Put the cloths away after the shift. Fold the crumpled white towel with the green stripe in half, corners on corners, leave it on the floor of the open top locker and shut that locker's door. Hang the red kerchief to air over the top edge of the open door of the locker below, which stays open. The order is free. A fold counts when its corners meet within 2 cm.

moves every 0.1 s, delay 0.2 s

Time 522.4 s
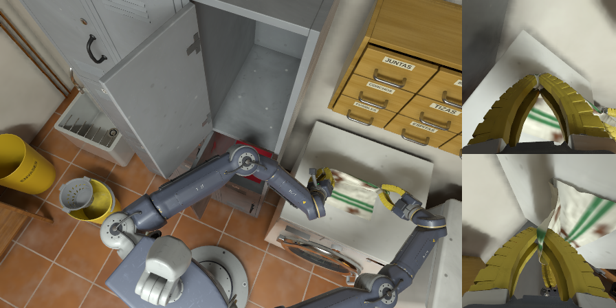C567 R659812343466557575452558434001e613765244 L600811362541549577579439496000e507739348

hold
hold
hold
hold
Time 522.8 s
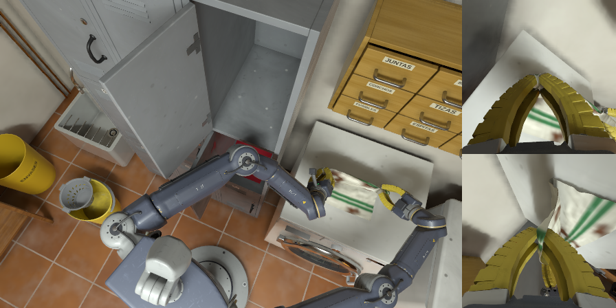C567 R659812343466557575452558434001e613765244 L600811362541549577579439496000e507739348

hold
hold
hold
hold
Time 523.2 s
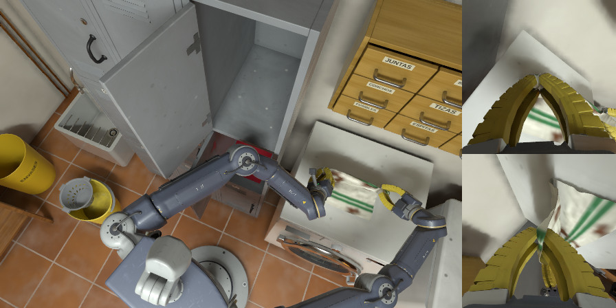C567 R659812343466557575452558434001e613765244 L600811362541549577579439497000e507739348

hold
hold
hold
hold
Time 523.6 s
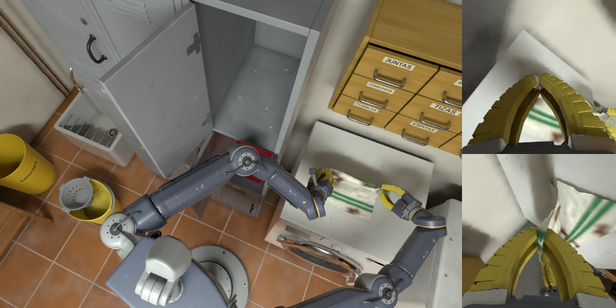C567 R659812343466557575452558434001e613765244 L600811362541549577579439497000e507739348

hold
R501495499500502501500 L499495501500501499500
R499490499499503503500 L499490501501503499500
R498482499499504505500 L500482501502506499500
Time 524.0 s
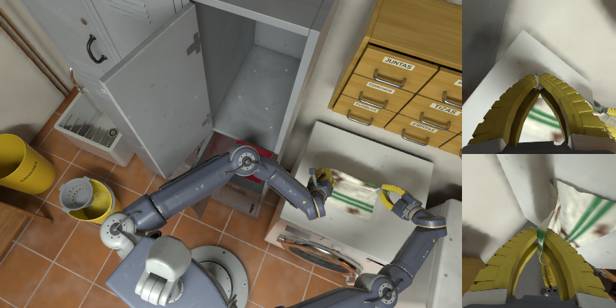C567 R659811343467557575451558435001e613765244 L600810362542549576579439496000e507739348

R498475500499506508500 L500475501502508499500
R498468500498508510500 L500468501502510498500
R497463500498509511500 L500463500502512498500e486465514
R496461500498509512500 L500461500503513498500e487454507
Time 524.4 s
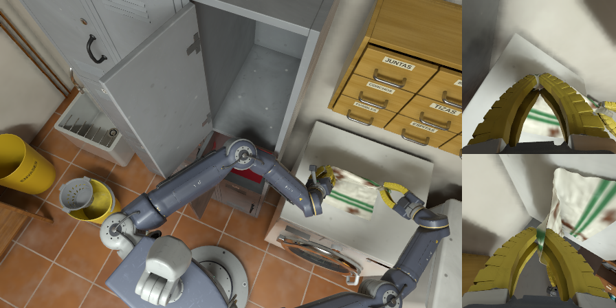C567 R658802343467555577441551438000e615762238 L600801362551546573577438486000e503731353

R497462500498508512500 L501461499503513498500e489448500
R498462498499507512500 L500463497502512498500e489450496
R498465495499506511500 L499464495500511499500e488452494
R497466490499505510500 L498466491499509500500e489454491
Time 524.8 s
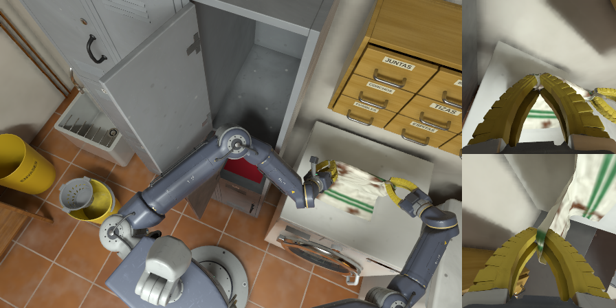C567 R657787343467551579426538444001e618757232 L600785361565541564571436469000e498711354

R497468486499503509500 L498467487497508500500e489456488
R496470482499501509500 L497470482495507500500e489457485
R495471480499500508500 L496470481494507501500e489457482
R495472479500499507500 L496471480494506502500e489458479
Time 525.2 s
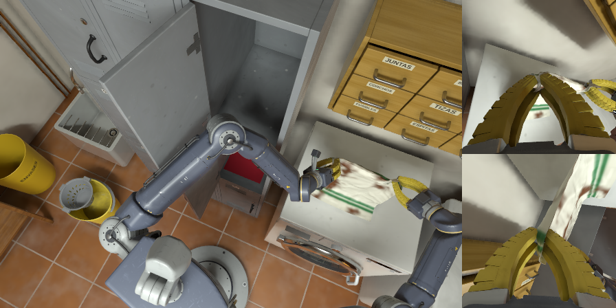C567 R655773337464548580419527448001e619752226 L599771356572543554566435463000e493692349

R495471480500499507500 L496470480494506501500e488460476
R495471480500499508500 L496471479494506501500e488461474
R495472479499499508500 L496471479494506501500e487463473
R495475478499499507500 L496474478494506501500e487468476
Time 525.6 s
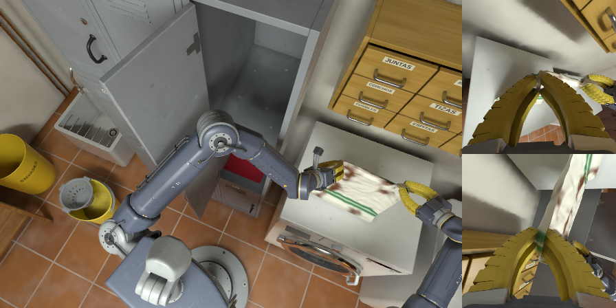C567 R653761329459544580417518447000e620747218 L597759348576548543564432463000e488675340

R494478477500499506500 L495477478495506501500e487473480
R492484475500499506500 L493482476495505501500e487480488
R491488473500498506500 L492487473494504500500e489486494
R491493472499497505500 L491492473494503500500e491490497
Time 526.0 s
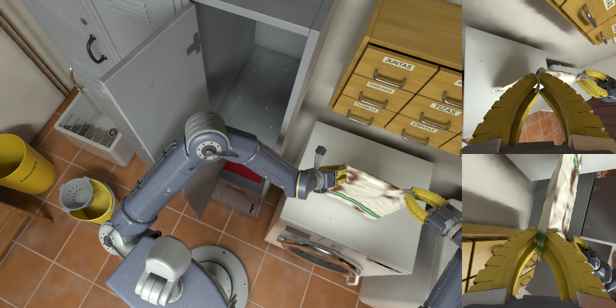C567 R650752319454541579416510447000e620745210 L595749338579552533562430463000e483664331

R490496471499497504500 L491495472495503500500
R490497470500497504500 L490497470495503500500
R489497470500497504500 L490497470495503499500
R489497470500497504500 L491497471495503499500
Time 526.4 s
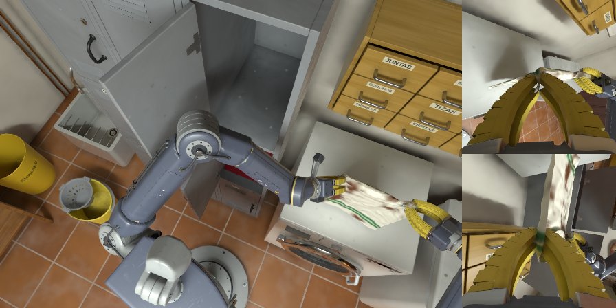C567 R646749306449538577417504444000e619744199 L591747326580555525560428466000e479660330

R489497470499497504500 L491497472495503500500
R491498473499498504500 L492497474496503500500e495496500
R493498478500498503500 L492497478496502500500e496498502
R494498484500498503500 L494498484497502500500e497499502
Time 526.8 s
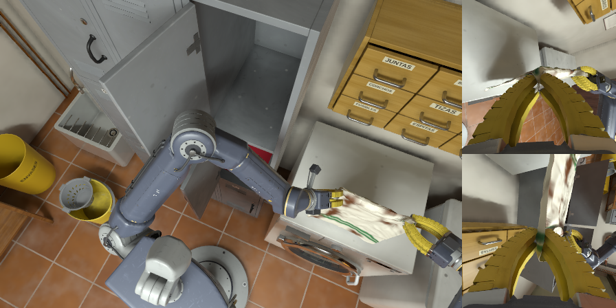C567 R642748294445536575419499441000e617744188 L587745314581555518558425469000e477658329

R497499489 L497499489e499499500
R498500495 L499500495499501500500
R499500499
hold
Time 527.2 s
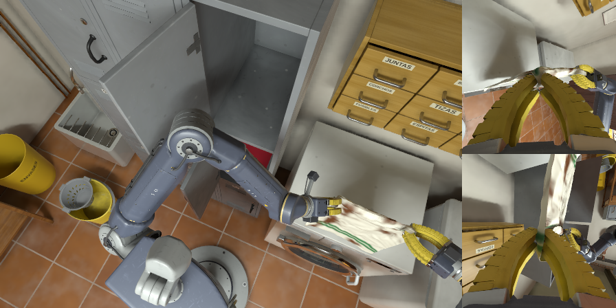C567 R640748289443534575420497440000e616744183 L585745309582556515558424470000e476657330

hold
hold
hold
hold
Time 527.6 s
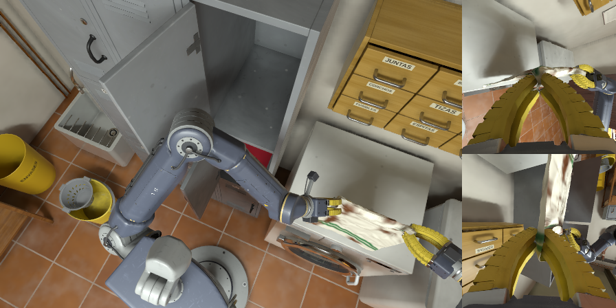C567 R640748289443534574420497440000e616744184 L585745309582556515558424470000e476658330

hold
hold
hold
hold
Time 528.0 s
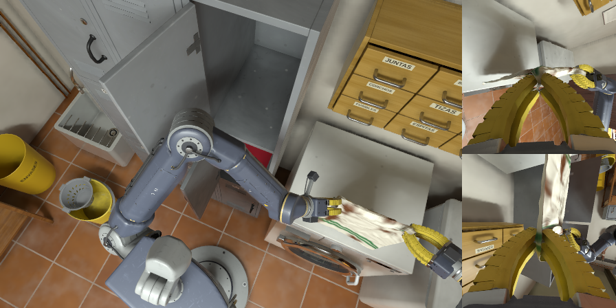C567 R640748289443534574420497440000e616744184 L585745309582556515558424470000e476658330

hold
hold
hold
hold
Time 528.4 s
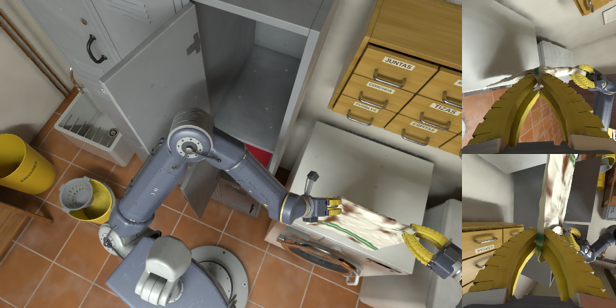C567 R640748289443534574420497440000e616744184 L585745309582556515558424470000e476658330

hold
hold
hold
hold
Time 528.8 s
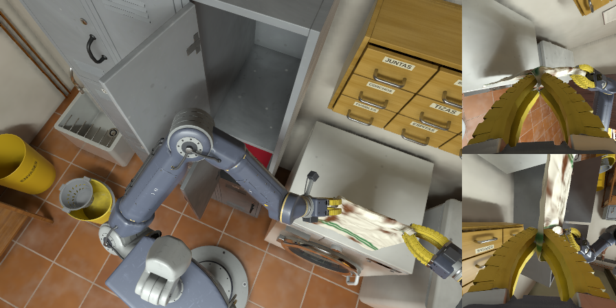C567 R640748289443534574420497440000e616744184 L585745309582556515558424470000e476658330

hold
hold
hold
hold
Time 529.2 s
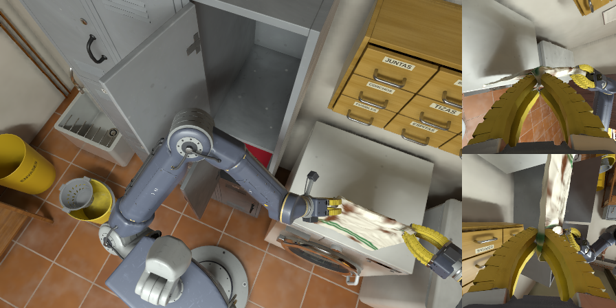C567 R640748289443534574420497440000e616744184 L585745309582556515558424470000e476658330

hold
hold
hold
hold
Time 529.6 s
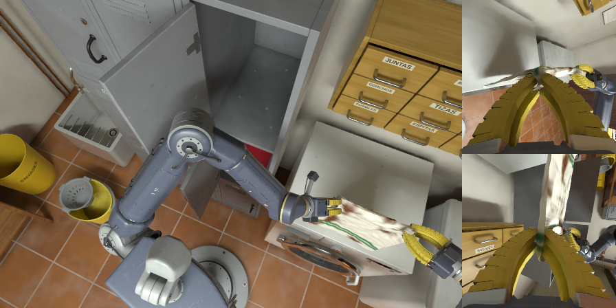C567 R640748289443534574420497440000e616744184 L585745309582556515558424470000e476658330

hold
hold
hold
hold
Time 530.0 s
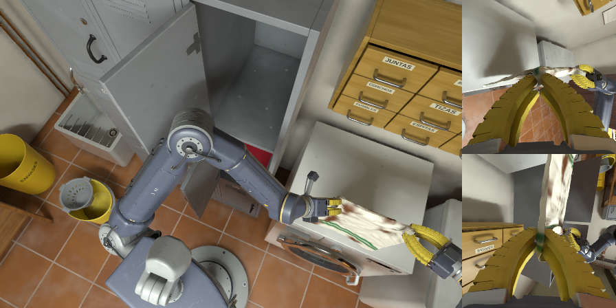C567 R640748289443534574420497440000e616744184 L585745309582556515558424470000e476658330

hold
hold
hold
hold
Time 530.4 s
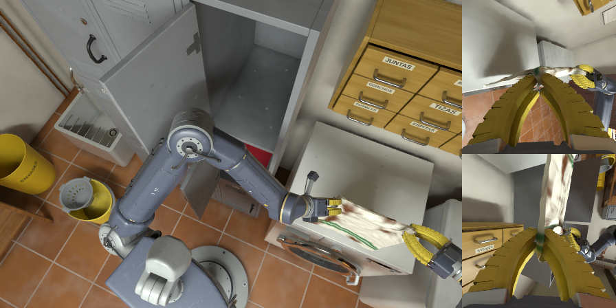C567 R640748289443534574420497440000e616744184 L585745309582556515558424470000e476658330

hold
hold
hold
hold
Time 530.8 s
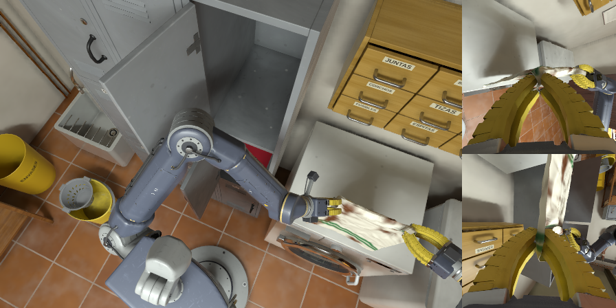C567 R640748289443534574420497440000e616744184 L585745309582556515558424470000e476658330

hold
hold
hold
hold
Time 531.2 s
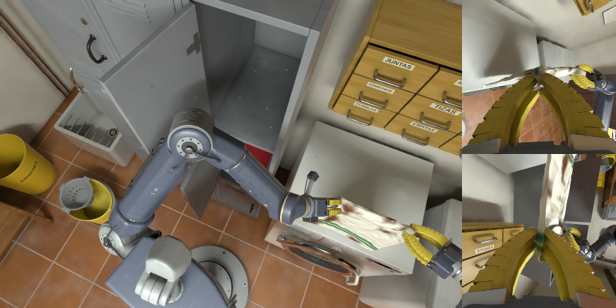C567 R640748289443534574420497440000e616744184 L585745309582556515558424470000e476658330

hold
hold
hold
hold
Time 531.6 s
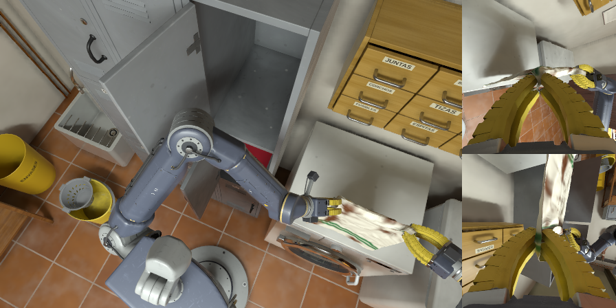C567 R640748289443534574420497440000e616744184 L585745309582556515558424470000e476658330

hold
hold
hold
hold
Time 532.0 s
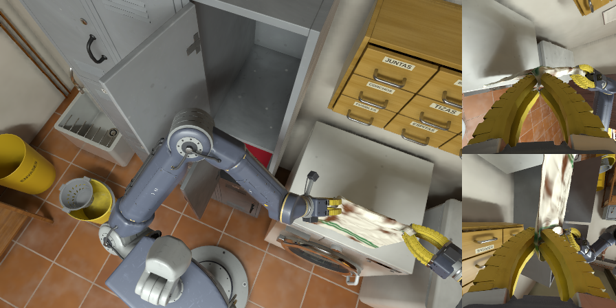C567 R640748289443534574420497440000e616744184 L585745309582556515558424470000e476658330

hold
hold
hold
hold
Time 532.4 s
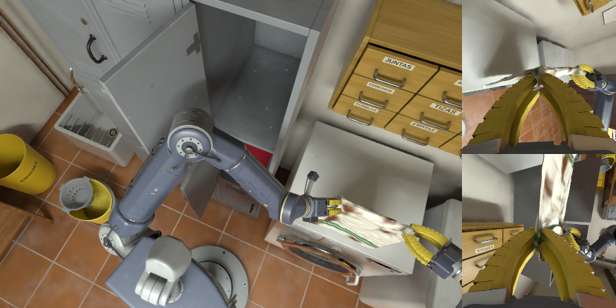C567 R640748289443534574420497440000e616744184 L585745309582556515558424470000e476658330

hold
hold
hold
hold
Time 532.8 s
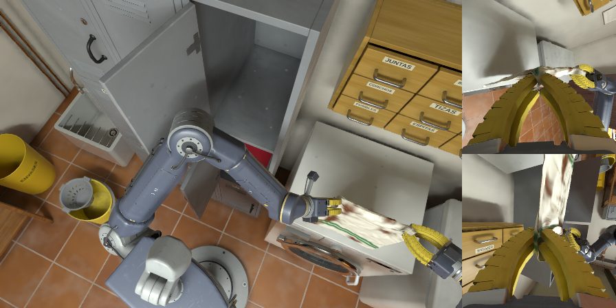C567 R640748289443534574420497440000e616744184 L585745309582556515558424470000e476658330

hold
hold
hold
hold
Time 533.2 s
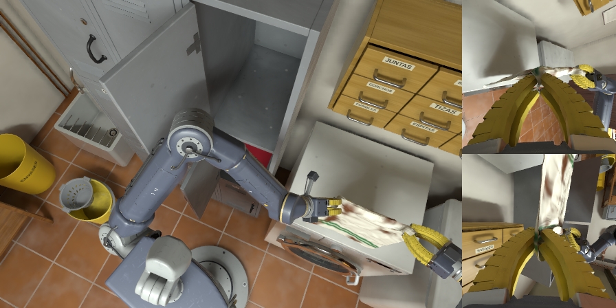C567 R640748289443534574420497440000e616744184 L585745309582556515558424470000e476658330

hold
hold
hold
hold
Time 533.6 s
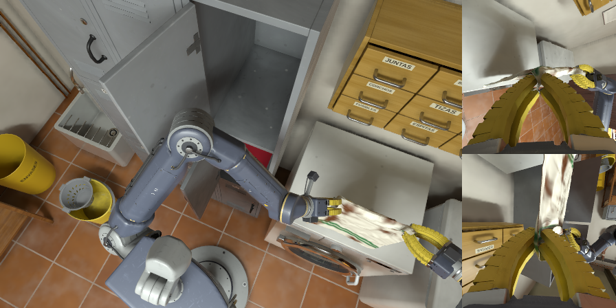C567 R640748289443534574420497440000e616744184 L585745309582556515558424470000e476658330

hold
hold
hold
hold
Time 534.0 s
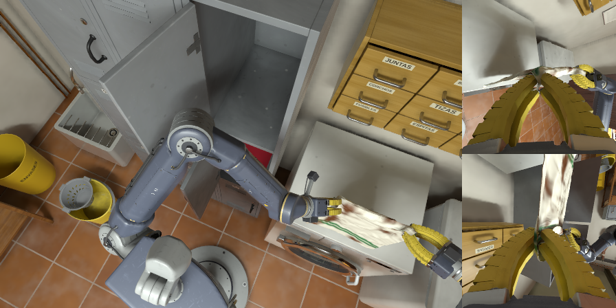C567 R640748289443534574420497440000e616744184 L585745309582556515558424470000e476658330

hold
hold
R501507504 L500507504501499501500
R502514510499500500500 L501514508501498502500
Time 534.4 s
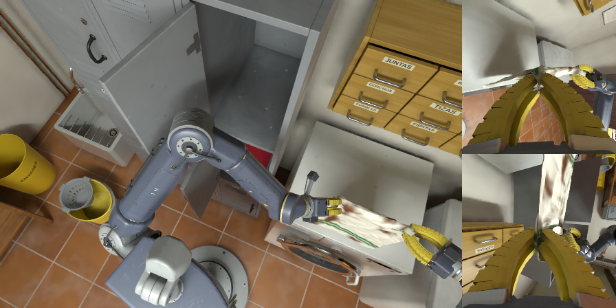C567 R640748289443534574420497440000e616744184 L585745309582556515558424470000e476658330

R505520519498501499500 L504521515502497503500
R507522525498502499500 L506524522502497503500
R508522529497503500500 L507523527503497503500
R509519530497504500500 L508521529503497503500
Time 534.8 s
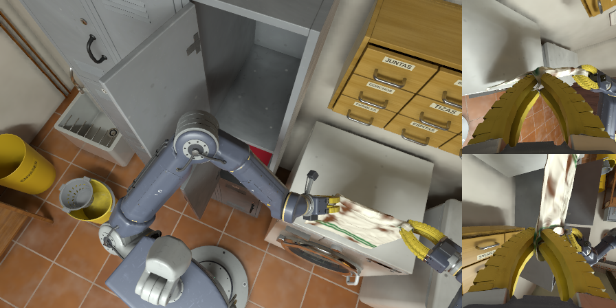C567 R642755296444536574419496441000e617746190 L586752315579558519561427470000e480661330

R509518529497504499500 L508520528503497502500
R509520528497505499500 L508522527503497502500
R509522527498505499500 L508523526503496502500
R509523525499504498500 L508524524503496501500e513520509
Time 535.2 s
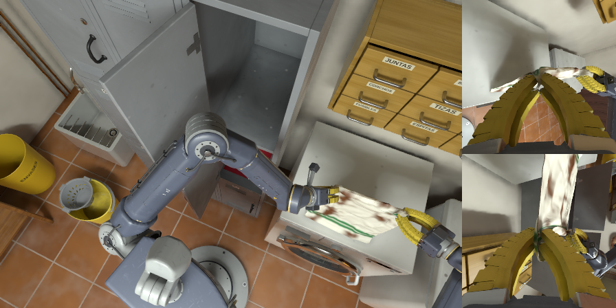C567 R645763309448540576416494446000e619749200 L590762327576560525565430470000e486667333

R509524524499504497500 L508525523503497501500e513523512
R508525525498504497500 L508525524503497501500
R508525524498504498500 L508524523503497500500
R509525523499504498500e500505521 L508525522503496500500
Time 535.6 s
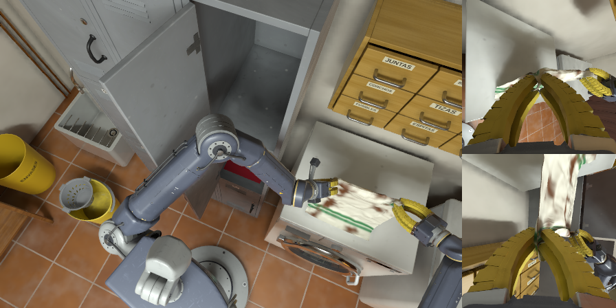C567 R649773319453543577413496450000e619753209 L594772337573561531568433470000e491676336

R509525524499503496500e499505522 L508526524503494501500
R509524524499502494500 L508525523504492501500e515526504
R509525524500501493500 L508524524505489500500e514534510
R509526524501500491500 L509526525505487500500e514540513
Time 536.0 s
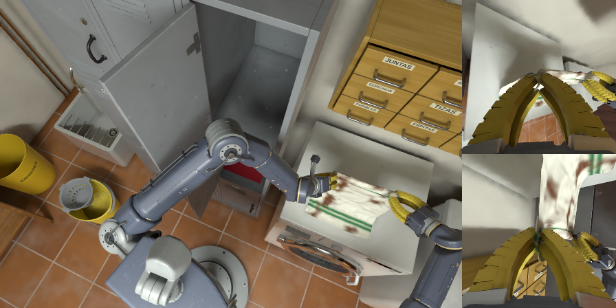C567 R653784329459546578411499454000e619756219 L597783347570559540571435473000e497686338

R509525523501500490500 L510525524505486500500e514544512
R509525523501500490500 L509526524505485500500e514547512
R509525524501500491500 L508526524505485500500e513550510
R509524523501500491500 L508525523505486500500e513547503
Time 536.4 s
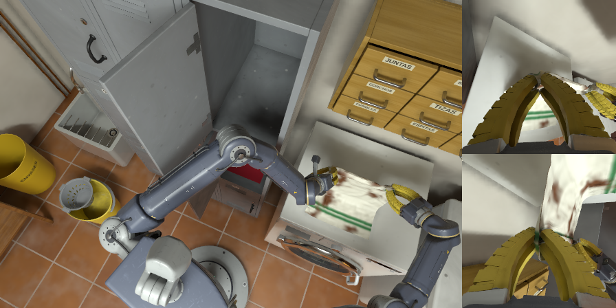C567 R656793338464550579412510453000e618758228 L601792356562557554575436481000e502699342

R508520519501500492500 L507520519504489500500
R505514514500500494500 L505514514503492500500
R503507507500500497500 L503507508502495499500
hold
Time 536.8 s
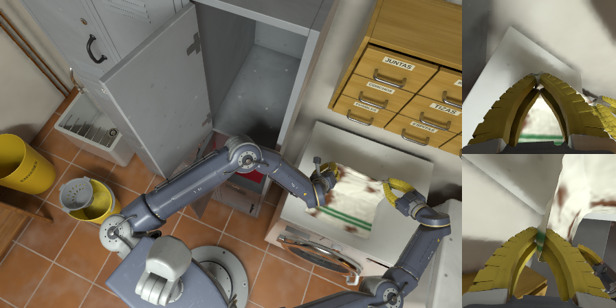C567 R660803347469553579414521453000e614762243 L604802365549553569578438492000e508719343

hold
hold
hold
hold
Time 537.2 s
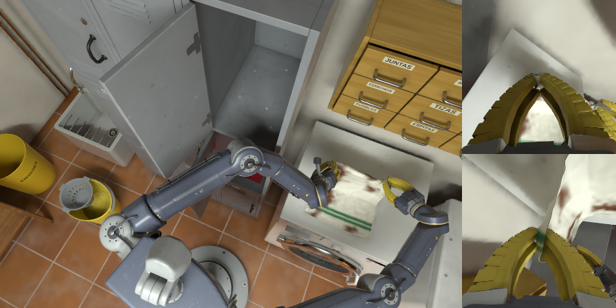C567 R660804348470553579415522453000e614762244 L604803366549552570577437493000e509721342

R500500500
hold
hold
hold
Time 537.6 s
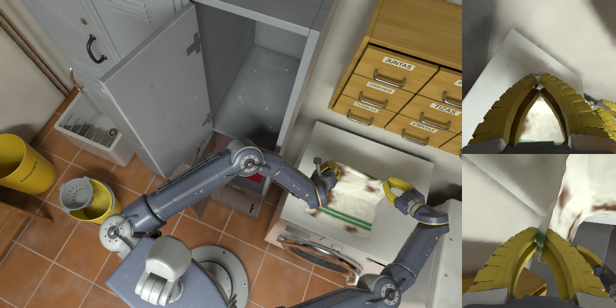C567 R660804348470553579415522453000e614762244 L605803366549552570577437493000e509721342

hold
hold
hold
hold
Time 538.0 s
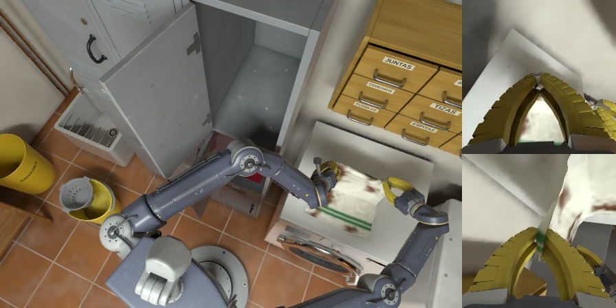C567 R660804348470553579415522453000e614762244 L604803366549552570577437493000e509721342

hold
hold
hold
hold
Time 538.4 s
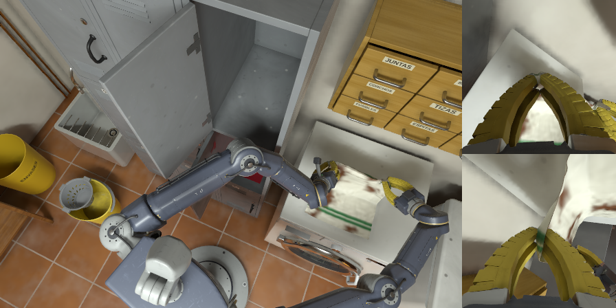C567 R660804348470553579415522453000e614762244 L604803366549552570577437493000e509721342

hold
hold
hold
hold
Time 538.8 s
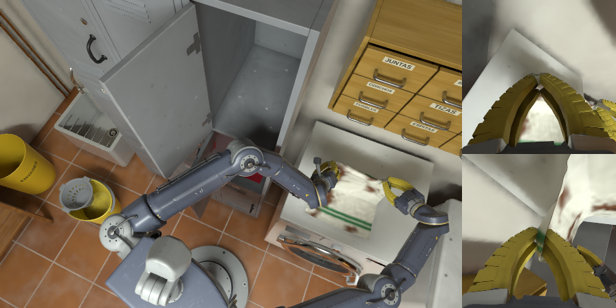C567 R660804348470553579415522453000e614762244 L605803366549552570577437493000e509721342

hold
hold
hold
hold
